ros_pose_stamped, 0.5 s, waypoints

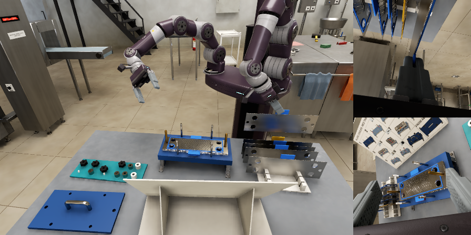R 595 -101 297, 21 81 -54, 46 -57 -68, 93. L 237 309 234, -41 47 -78, -76 -65 0, 3. Base. Camera 1003 587 651, -54 -66 -52, -76 65 -4
right_pose: {position: {x: 0.5954, y: -0.1014, z: 0.2972}, orientation: {x: -0.862, y: -0.164, z: -0.205, w: 0.433}}
right_gripper: {position: 0.0935}
left_pose: {position: {x: 0.2371, y: 0.3091, z: 0.2339}, orientation: {x: -0.859, y: 0.393, z: 0.300, w: 0.135}}
left_gripper: {position: 0.0027}
base: {forward: 0.0000, left: 0.0000, turn_left: 0.000}

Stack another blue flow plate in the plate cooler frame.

right_pose: {position: {x: 0.5950, y: -0.1016, z: 0.2974}, orientation: {x: -0.862, y: -0.164, z: -0.205, w: 0.433}}
right_gripper: {position: 0.0940}
left_pose: {position: {x: 0.2682, y: 0.2909, z: 0.2411}, orientation: {x: -0.672, y: 0.584, z: 0.401, w: 0.215}}
left_gripper: {position: 0.0000}
base: {forward: 0.0000, left: 0.0001, turn_left: 0.000}
